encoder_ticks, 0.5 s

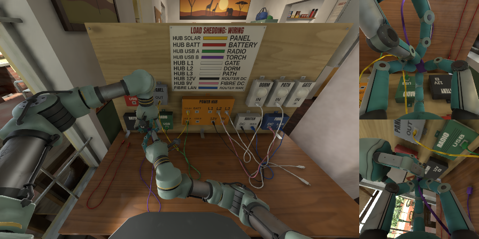R joints 41 5 -71 117 -9 -82 -86, 517 135 227, 90 43 2, -6 17 -98, 0, tips 0 -10 145, 7 4 144, -5 3 144. L joints 98 27 -88 86 136 -120 41, 551 143 222, 1 4 -100, -52 86 3, 18, tips 0 20 132, 13 -8 131, -13 -7 131. Torso joints 358. Base. Head 0 36. Camera 114 1 608, 81 0 -59, 0 -100 0
2514,2110,1235,3384,1941,1119,1065,0,0,-10,145,7,4,144,-5,3,144,3158,2355,1048,3023,3592,678,2516,18,0,20,132,13,-8,131,-13,-7,131,358,0,0,2048,2049,2457

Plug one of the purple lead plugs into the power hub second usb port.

2516,2109,1235,3381,1941,1121,1066,0,0,-6,143,0,0,141,-1,0,142,3158,2354,1048,3026,3592,680,2519,29,0,26,131,18,-11,131,-19,-10,131,358,0,0,2048,2049,2457
